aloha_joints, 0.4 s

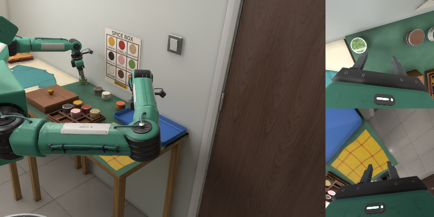R joints 98 44 -88 104 -82 97 -103, 567 -199 178, 0 0 -100, -27 -96 1, 44. L joints 99 68 -104 73 96 -75 -8, 645 601 87, 18 -4 -98, -21 -98 0, 72. Torso joints 539. Camera -32 -1078 814, 56 69 -46, 80 -59 10
[1.725, 1.193, -1.807, 1.276, 1.677, -1.316, -0.142, 0.65, 1.716, 0.764, -1.528, 1.823, -1.433, 1.687, -1.796, 0.40, 0.539]

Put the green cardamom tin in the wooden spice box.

[1.646, 1.100, -1.755, 0.956, 1.741, -1.283, -0.327, 0.65, 1.717, 0.765, -1.528, 1.824, -1.433, 1.687, -1.795, 0.40, 0.539]
